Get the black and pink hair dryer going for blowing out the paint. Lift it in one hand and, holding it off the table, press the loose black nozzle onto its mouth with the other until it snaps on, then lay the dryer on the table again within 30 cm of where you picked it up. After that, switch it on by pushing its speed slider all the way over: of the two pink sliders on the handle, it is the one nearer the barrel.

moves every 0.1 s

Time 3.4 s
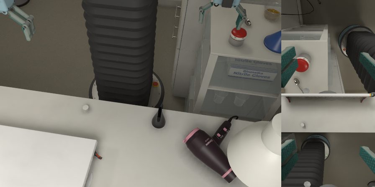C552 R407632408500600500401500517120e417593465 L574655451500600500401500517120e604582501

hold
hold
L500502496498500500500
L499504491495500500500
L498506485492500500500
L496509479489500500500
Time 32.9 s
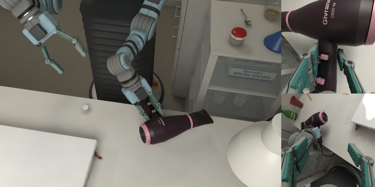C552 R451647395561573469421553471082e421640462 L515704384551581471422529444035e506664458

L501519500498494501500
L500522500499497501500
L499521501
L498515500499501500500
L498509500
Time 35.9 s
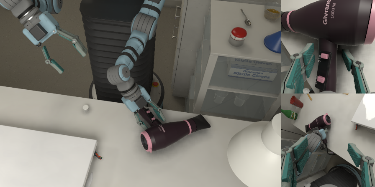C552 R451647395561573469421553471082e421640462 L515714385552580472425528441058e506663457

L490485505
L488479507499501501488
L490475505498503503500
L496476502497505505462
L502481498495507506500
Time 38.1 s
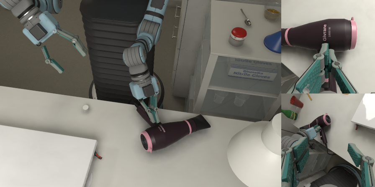C552 R451646396561573469421553471082e421640462 L515703381529583452411505455000e512675463

L499506501
L498506503
L497506505
L496506507
L496507507
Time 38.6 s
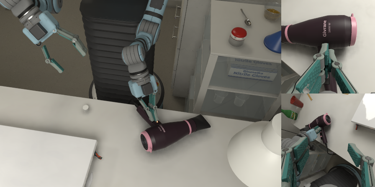C552 R451646396561573469421553471082e421640462 L514703384529583452411505455000e510677466

L497506505
L498506503
L499503503
L499500503
L498492504
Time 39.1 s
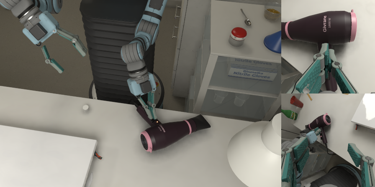C552 R451646395561573469421553471082e421640462 L513703385529583452411505455000e509678467

L497484505500500500500
L496484506
L497488505
L498494502
hold
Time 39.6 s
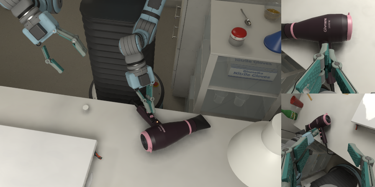C552 R451646396561573469421553471082e421640462 L511697388529583452411505455000e507677467

L500500500
hold
L500499500500500500521
L500495500
L500491500500500500540
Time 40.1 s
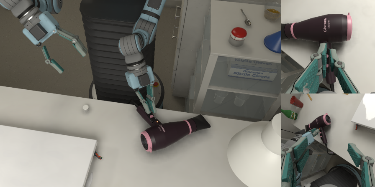C552 R451646395561573469421553471082e421640462 L511697388529583452411505455014e507677467

L500484500500500500533
L500478500500500500540
L500475500
L500473500500500500535
L500474500
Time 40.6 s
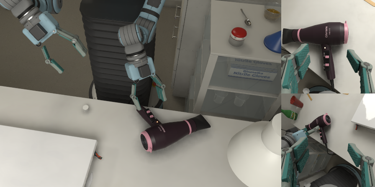C552 R451646395561573469421553471082e421640462 L511685388529583452411505455087e506672463

L500477500
L500483500
L500489500
hold
hold
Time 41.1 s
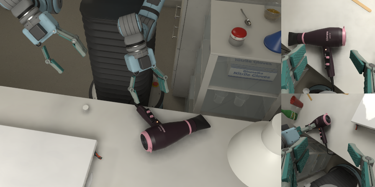C552 R451646395561573469421553471082e421640462 L511677388529583452411505455090e506668460

hold
hold
hold
L500499500
hold
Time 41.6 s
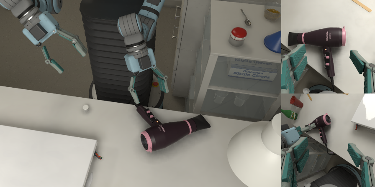C552 R451646395561573469421553471082e421640462 L511677388529583452411505455090e505668460

hold
hold
hold
hold
hold
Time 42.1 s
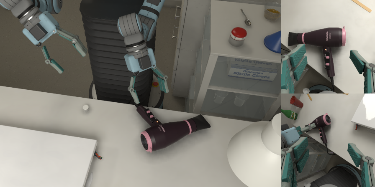C552 R451646395561573469421553471082e421640462 L511677388529583452411505455090e505668460

hold
hold
hold
hold
hold
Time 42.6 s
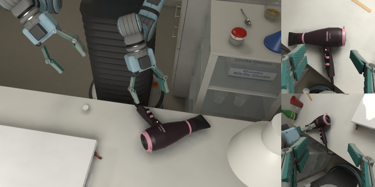C552 R451646395561573469421553471082e421640462 L511677388529583452411505455090e505668460

done
